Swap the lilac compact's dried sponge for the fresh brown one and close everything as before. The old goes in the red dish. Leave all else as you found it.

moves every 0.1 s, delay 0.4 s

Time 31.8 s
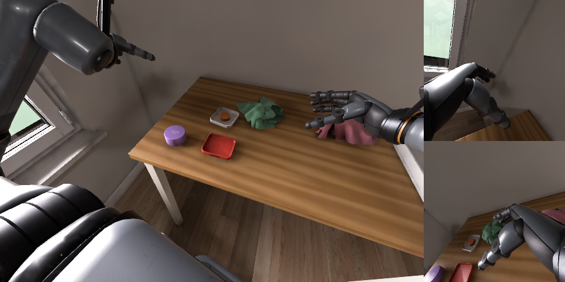C547 R560562332422548541546499589096t517487622i529606624m506607625r482607621e606594223 L442541371538550578589504455096t517513622i529394624m506393625r482393621e383568285

hold
R500499500 L500499500
R500496500e500496500 L500496500e500496500
R500491500e500491500 L500491500e500491500
R500487500e500487500 L500487499e500487499
R500484499e500484499 L500484499e500484499
R500481499e500481500 L500481500e500481500
R500477500e501478501 L500477500e500478502
R500475500e501477503 L500475500e500477503
R500478500e500479501 L500477500e500479502
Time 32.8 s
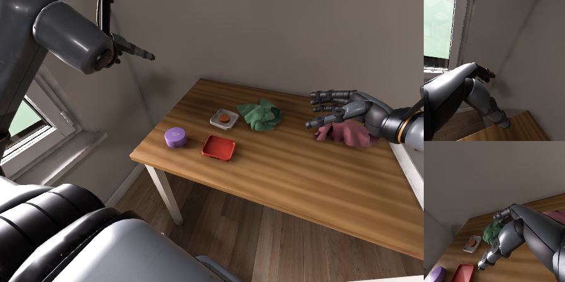C547 R560561332422548541546499589096t517487622i529606624m506607625r482607621e607593223 L442540371538550578589504455096t517513622i529394624m506393625r482393621e383567285

R500479500e500479500 L500479500e500480500
R500479500e500479500 L500479500e500479499
R500479500e500479500 L500479500e500479500
R500479500e500480500 L500479500e500479500
R500480500e500480500 L500481500e500480499
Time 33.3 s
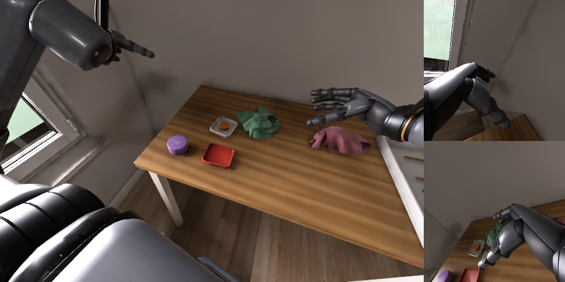C547 R560560332422548541546499589096t517487622i529606624m506607625r482607621e607592224 L442539371538550578589504455096t517513622i529394624m506393625r482393621e383566286

R500480500e500480500 L500480500e500480500
R500480500e500480500 L500480500e500481500
R500480500e500480499 L500480500e500480500
R500479500e500479500 L500479499e500479500
R500480499e500480500 L500479499e500479500
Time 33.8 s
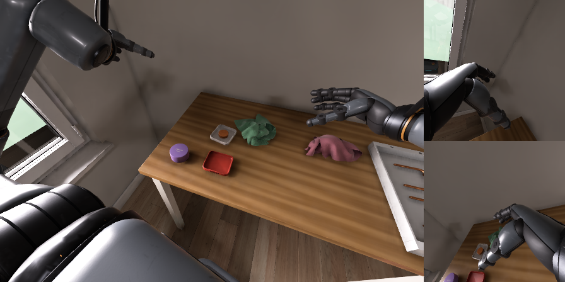C547 R560560332422548541546499589096t517487622i529606624m506607625r482607621e607592224 L442539371538550578589504455096t517513622i529394624m506393625r482393621e383566285

R500480499e500481500 L500480500e500481500
R500481500e500481500 L500481500e500481500
R500481500e500480500 L500481500e500481500
R500481500e500481500 L500481500e500481500
R500481500e500481500 L500481500e500481500
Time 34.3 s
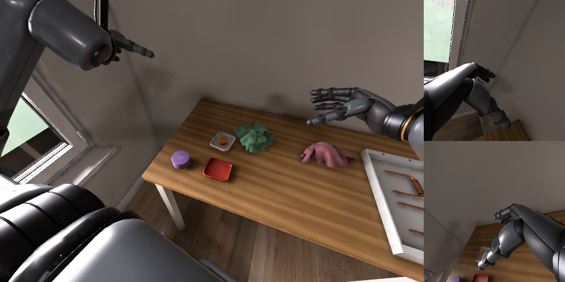C547 R560560332422548541546499589096t517487622i529606624m506607625r482607621e607592224 L442539371538550578589504455096t517513622i529394624m506393625r482393621e383566286

R500481500e499481500 L500482500e500481499
R500479500e500479500 L500479500e500479500
R500480500e500480500 L500479500e500480500
R500480500e500480500 L500480500e500480500
R500481500e500480499 L500481500e500481499
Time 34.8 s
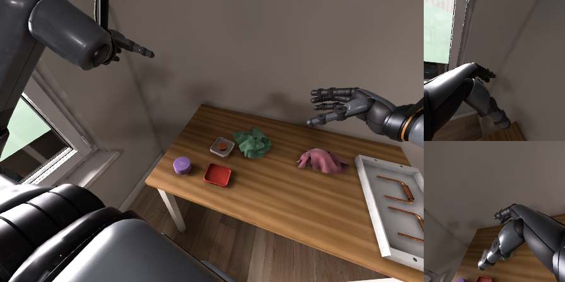C547 R560560332422548541546499589096t517487622i529606624m506607625r482607621e607592224 L442539371538550578589504455096t517513622i529394624m506393625r482393621e383566285

R500480500e500480499 L500480499e500480499
R500478499e500479500 L500478499e500479500
R500478499e500479500 L500478500e500478501
R500480500e500480500 L500480500e500480500
R500481500e500480500 L500481500e500480500
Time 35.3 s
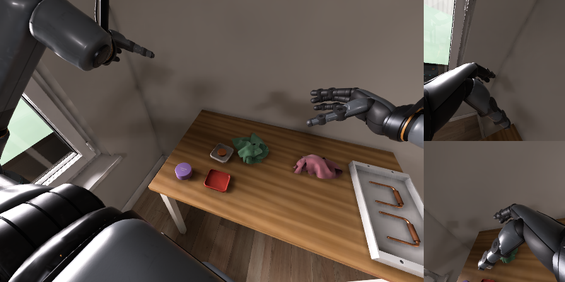C547 R560560332422548541546499589096t517487622i529606624m506607625r482607621e607592224 L442539371538550578589504455096t517513622i529394624m506393625r482393621e383566285

R500482500e499481499 L500482500e500481499
R500485500e498482498 L500484500e500482497
R500489500e498487498 L500489500e500487497
R500493500e500493499 L500494499e500493499
L500497500
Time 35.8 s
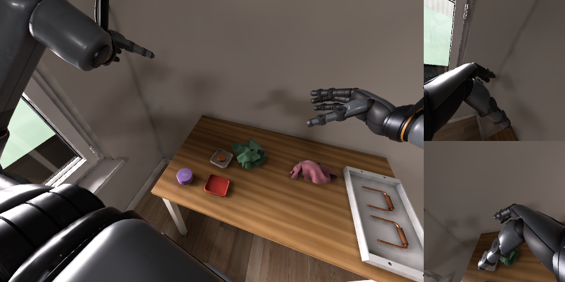C547 R560560332422548541546499589096t517487622i529606624m506607625r482607621e607592224 L442539371538550578589504455096t517513622i529394624m506393625r482393621e383566285

hold
R500499500
hold
L500499499
R500500499499500501500
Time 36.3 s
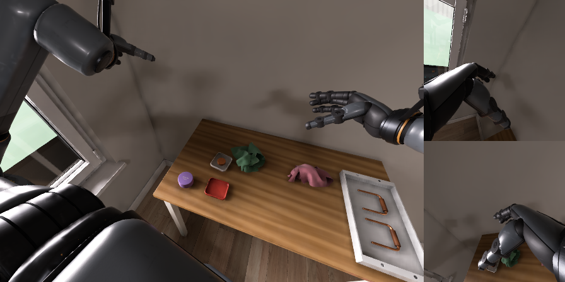C547 R560562332422548541546499589096t517487622i529606624m506607625r482607621e607594223 L442541371538550578589504455096t517513622i529394624m506393625r482393621e383568285

R502504499496498506500
R504508498492495511500
R507513497488493516500
R508516497485492520500
R508518496483491522500
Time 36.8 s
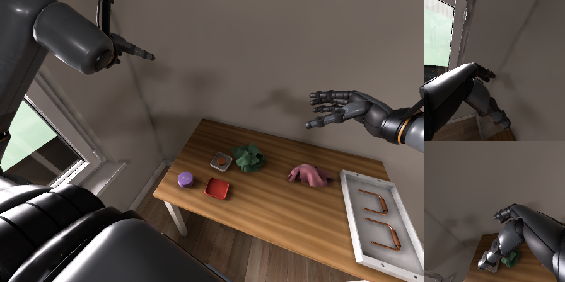C547 R560562332421547540546501589096t517487622i529606624m506607625r482607621e606594223 L442541371538550578589504455096t517513622i529394624m506393625r482393621e383568285

R507519495482490523500
R507519495483490523500
R507519496483491523500e488510508
R506519496483491523500e487510508
R506519495483490522500e489508508
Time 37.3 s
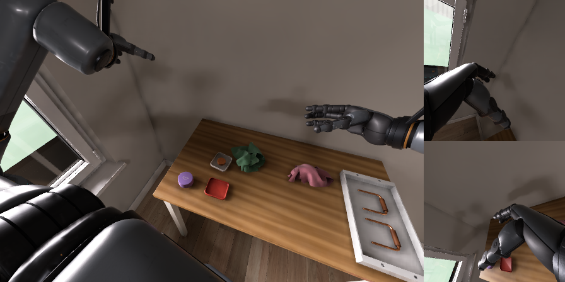C547 R564569329405524518526537589096t517487622i529606623m506607625r482607621e603599225 L442540371538550578589504455096t517513622i529394624m506393625r482393621e383568285

R506519494483490522500
R505519494483491523500
R504519494482491523500
R504519493483490522500
R504518493483490522500
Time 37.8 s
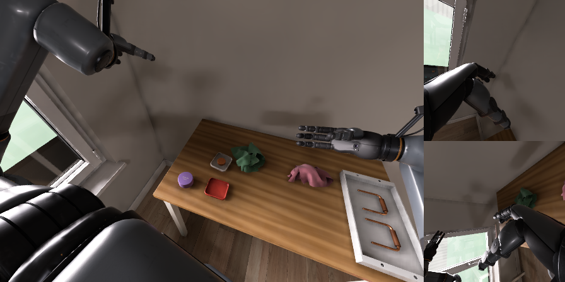C547 R567578326401483499488567573096t517487622i529606623m506607625r482607621e597604228 L442541371538550578589504455096t517513622i529394624m506393625r482393621e383568285

R504518494483490522500
R504518493483491522500
R503518493483491523500
R503518492483491523500
R503517492483490522500
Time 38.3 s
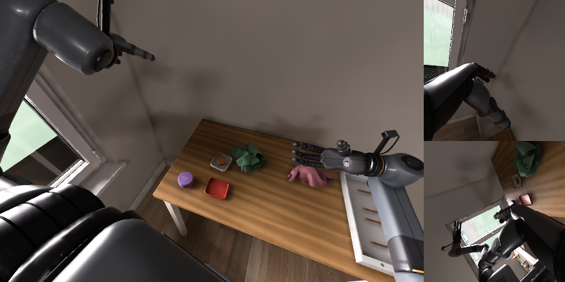C547 R570587322418442495446572544096t517487622i529606623m506607625r482607621e590608231 L442541371538550578589504455096t517513622i529394624m506393625r482393621e383568285

R503516492484490522500
R503515492485492521500
R502512494488494516500
R501508496491495511500
R501503498496497506500
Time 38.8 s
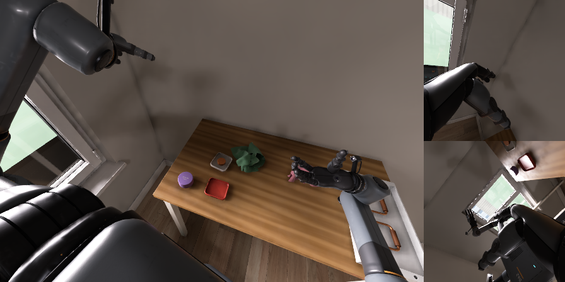C547 R574595319450414507414551511096t517487622i529606623m506607625r482607621e582614232 L442541371538550578589504455096t517513622i529394624m506393625r482393621e383568285

R501501499499499502500
R500500500
hold
hold
hold
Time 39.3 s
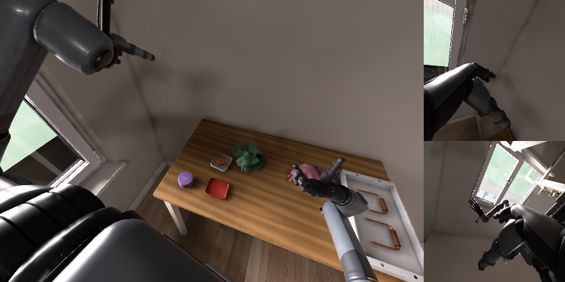C547 R575600317469407518405530496096t517487622i529606623m506607625r482607621e578616230 L442541371538550578589504455096t517513622i529394624m506393625r482393621e383568285

L501501500
L504504500499502499500
L509509500497505498500
L515515500495507497500
L521521499493510495500e500502498
L527527496491513492500e500503495
L532531493489515489500e501505495
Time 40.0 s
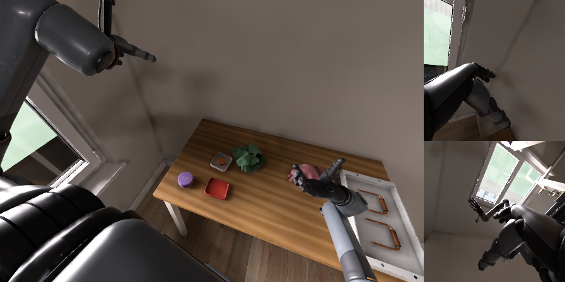C547 R575600317469407518405530496096t517487622i529606623m506607625r482607621e577616230 L444543371541551576588502452096t517513622i529394623m506393625r482393621e383569284

L537532489487516487500e500507496
L541533485485518484500e501508496
L543532480483518480500e500509494
L544527476481517475500e500510493
L544521473479516471500e501511492
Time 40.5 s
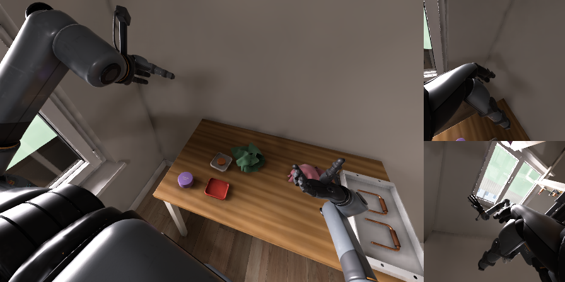C547 R575600317469407518405530496096t517487622i529606623m506607625r482607621e578616230 L460558368565554554572478434096t517513622i529394623m506393625r482393621e383571283

L541513473478513467500e501512490
L535505476476509464500e501512489
L528499482473505461500e503514489
L519494492471500460500e502513488
L509494504468494459500e502512487
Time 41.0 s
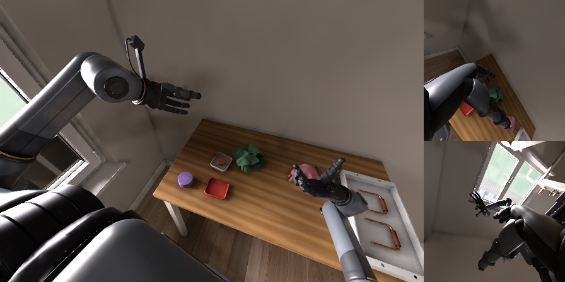C547 R575600317469407518405530496096t517487622i529606623m506607625r482607621e578616230 L485569354596525514528429435096t517513622i529394623m506393625r482393621e384576279

L498498517465489460500e502511487
L489502528462484461500e502510488
L482508536459481463500e502507491
L477514540455479465500e501503495
L474520541452479467500e500499500
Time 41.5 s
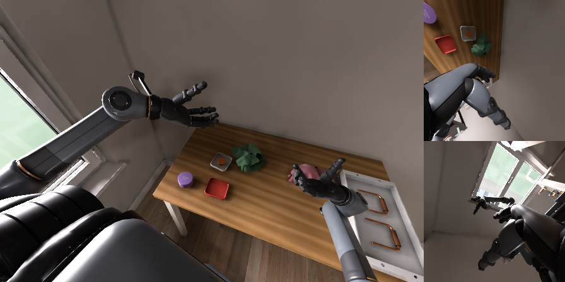C547 R575600317469407518405530496096t517487622i529606623m506607625r482607621e577616230 L493565352589461523464408483096t517513622i529394623m506393625r482393621e384582273

L473527538451479468500e499497502
L474536533451479470500
L476546525450480472500
L478554517451480475500
L480560507452480478500e498494503
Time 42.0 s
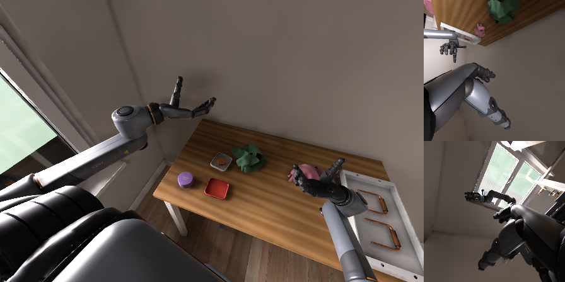C547 R575600317469407518405530496096t517487622i529606623m506607625r482607621e577616230 L480573375539465585413455521096t517513622i529394623m506393625r482393621e385583271

L484562497453480480500e499497502
L488562487455481483500e499496503
L490558480458481486500e499495504
L493554474461482488500e499496503
L495548471464484490500e499496503
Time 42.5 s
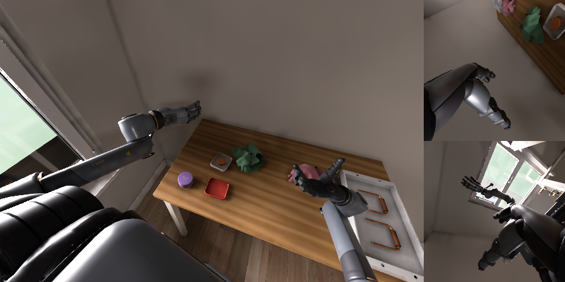C547 R575600317469407518405530496096t517487622i529606623m506607625r482607621e578616230 L467606383504543590401513499096t517513622i529394623m506393625r482393621e384581273

L496541469467486493500
L497534469471487495500
L498528471475489496500
L499522474479491497500
L499516478483493498500
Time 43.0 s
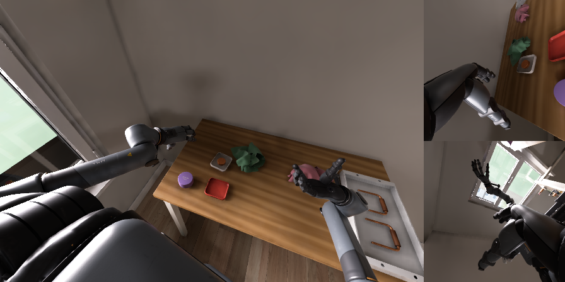C547 R575600317469407518405530496096t517487622i529606623m506607625r482607621e578616230 L463636368498592539412517456096t517513622i529394623m506393625r482393621e384579275

L500511484488495499500
L500507490492497500500
L500503495496499500500
hold
hold
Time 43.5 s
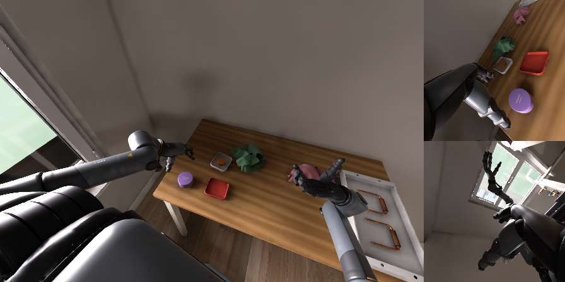C547 R575600317469407518405530496096t517487622i529606623m506607625r482607621e577616230 L463648354500600504421502439096t517513622i529394623m506393625r482393621e383578275

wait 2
Rr501492501
Rr503463497
Rr505437472
Rr504444451
Rr502469454
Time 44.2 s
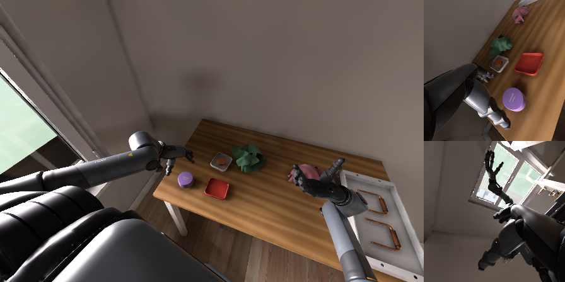C547 R575600317469407518405530496096t517487622i529606623m506607625r482606621e577616230 L463649352500600500421500438096t517513622i529394623m506393625r482393621e383578276

Rr500493473
Rr500498491
Rr500500494
L502506499t500496501i500504501m500505500r500505500
Rr500501497 L505516497
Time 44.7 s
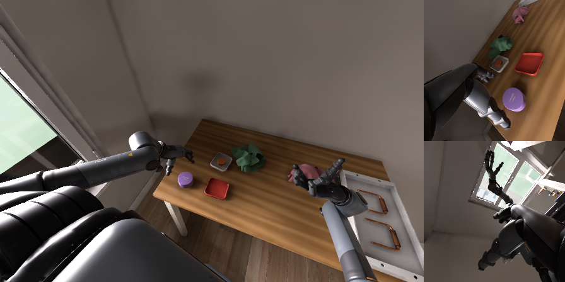C547 R575600317469407518405530496096t517487622i529606623m506607625r487540573e577616230 L463649353500600500421500438096t517513622i529394623m506393625r482393621e383578276

L507526497i500504501m500505500r500505500
L507531497t500498501i500502500
L506531497
L503527498
L501523499
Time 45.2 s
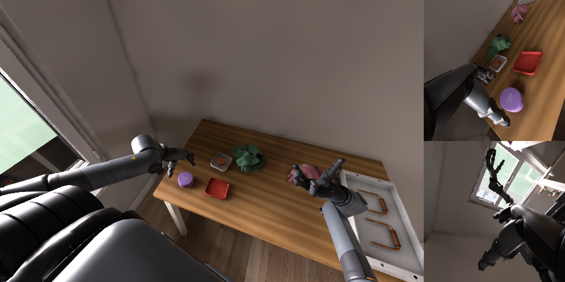C547 R575600317469407518405530496096t517487622i529606623m506607625r487540567e577616230 L464655352500600500421500438094t517509623i529398625m506398625r482398621e385582276

L500520499
L500515499
L500506500
hold
hold
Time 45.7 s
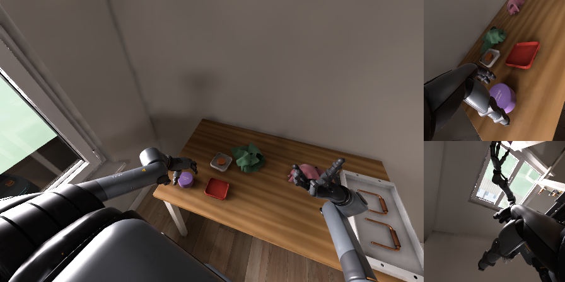C547 R575600317469407518405530496096t517487622i529606623m506607625r487540567e577616230 L466670351500600500421500438092t517508623i529399624m506399625r483399621e389591275

hold
Rt500505501i500496501m500495500 Lt500494500i499506500m500505500r500505500
hold
Rt500506502i500496501m500495500 L500500500i499506500m500505500r500505500
Rt500503501i500498500m500499500 Lt499496500i499506500m500505500r500505500
Rt500507502i500495501m500497500r500500499 Lt499495500i499506500m500505500r500505500
Rt500499500i500498500 Lt500495500i499506500m500505500r500505500
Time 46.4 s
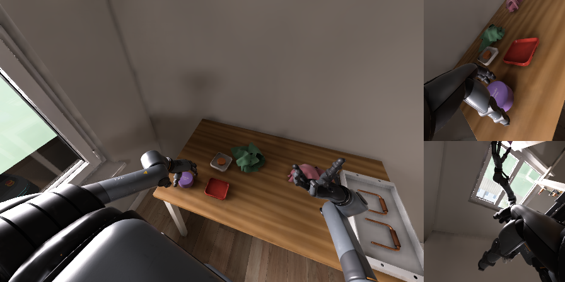C547 R575600317469407518405530496096t517489622i529604624m506605625r487540567e577616230 L466671351500600500421500438086t517505624i528403625m506401625r483401621e390592275

Rt500504501i500497501m500496500 Lt500496500i499506500m500505500r500505500
Rt500513502i500493501m500492500r500500498 Lt500496500i499506500m500505500r500505500
Rt500503500i500499500m500498500r500500501 Lt500499500i500501500m500505500r500505500
Rt500508501i500496500m500496500r500500498 Lt500501500m500505500r500505500
Rt500491498i500505499m500504500r500500501 Lm500501500r500505500
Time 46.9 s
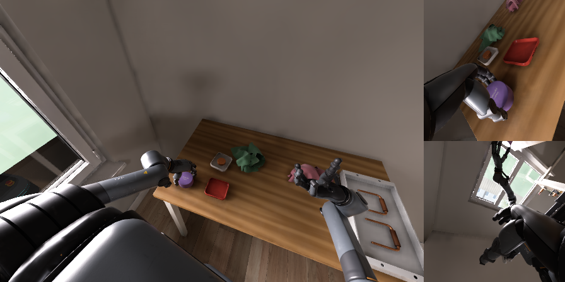C547 R575600317469407518405530496088t517495624i528598625m506600625r487540566e577616230 L466671351500600500421500438071t517497624i527412625m506408625r483409621e390592275

Lt501489500i499506500m500502500r500505500
Lt501478500i499512500m500504500
Rt500497499 Lt501470498i499516499m500507499
Lt501473498m500508499
Lt502473497i499517498m500510498r500501500
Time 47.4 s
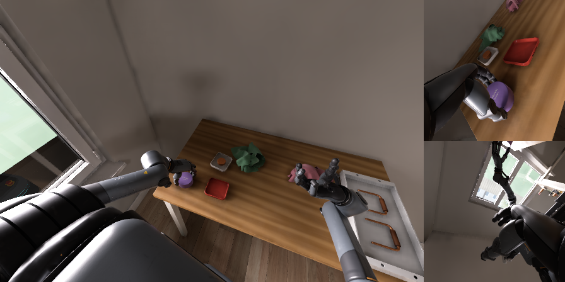C547 R575600317469407518405530496080t517500625i528596625m506596625r487540565e577616230 L466671351500600500421500438069t517498624i527413625m506413625r484416621e390592275

L500494500
L500485500500501499500m500510499
L500472500501505499500t504474497i499517499
L500458501502512498500
L505451500502520497500e485444526
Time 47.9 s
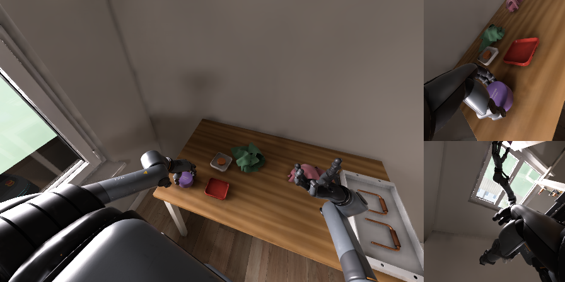C547 R575600317469407518405530496088t517495624i528599625m506599625r487540566e577616230 L466671351500600500421500438064t515494624i527414625m506412625r484419621e390591275

L516451499502524496500e493445531
L527456497503526496500
L536461496503527496500
L541465495503527496500
L542467493502527495500
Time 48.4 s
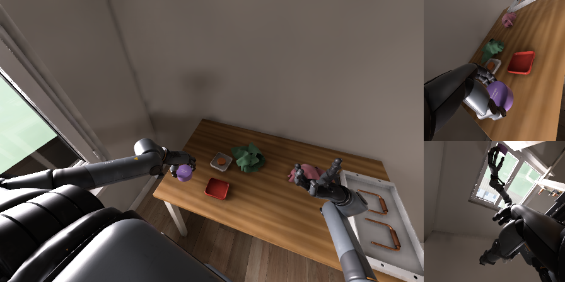C547 R575600317469407518405530496088t517495624i528599625m506599625r487540566e578616230 L468652351504600503410505457064t516494624i527414625m506412625r484419621e384569285

L542468492502527495500
L542468491503526495500
L543467490503526495500
L543467490503527496500
L542468490503527496500
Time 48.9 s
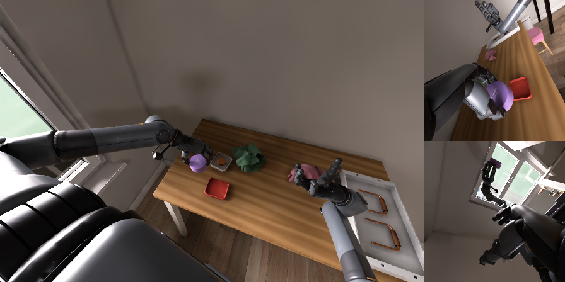C547 R575600317469407518405530496088t517495624i528599625m506599625r487540566e577616230 L488632348513599505401513506064t516494624i527414625m506412625r484419621e390567299

L542469490502526495500
L541469489502525496500
L542469489503526496500
L543470488503526495500
L543472487503526495500
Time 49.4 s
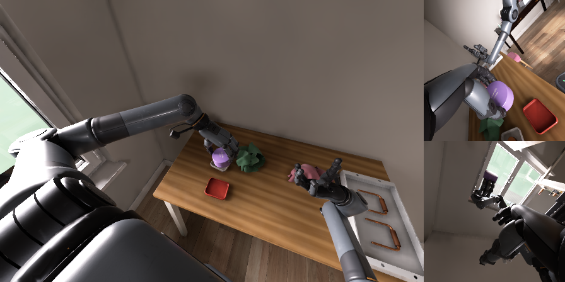C547 R575600317469407518405530496088t517495624i528599625m506599625r487540566e577616230 L511615342522597502417518553064t516494624i527414625m506412625r484419621e407577316

L544474486503526495500
L545475484503526496500e561490520
L545477482504526496500
L545479482504525495500
L545481481503525495500
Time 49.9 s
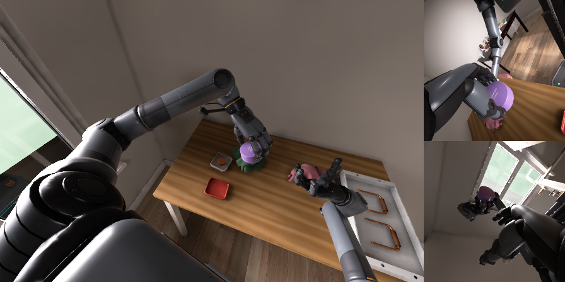C547 R575600317469407518405530496088t517495624i528599625m506599625r487540566e577616230 L534599335529596495454519587064t516494624i527414625m506412625r484419621e436580331

L545482481503525496500
L540484483503522497500
L530488487503516497500e541479493
L517493492502509498500e521481497
L506496497501504499500e507487500
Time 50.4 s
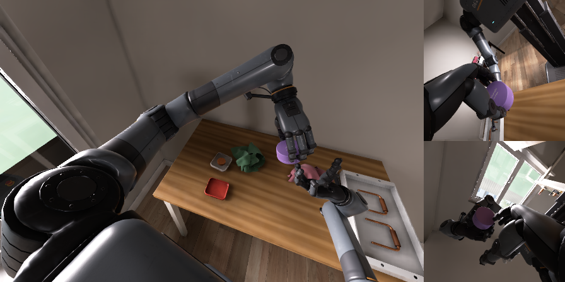C547 R575600317469407518405530496088t517495624i528599625m506599625r487540566e577616230 L559588325532594486502515599064t516494624i527414625m506412625r484419621e471572334

L500498500500501499500e500494501
Le498498501
hold
hold
hold
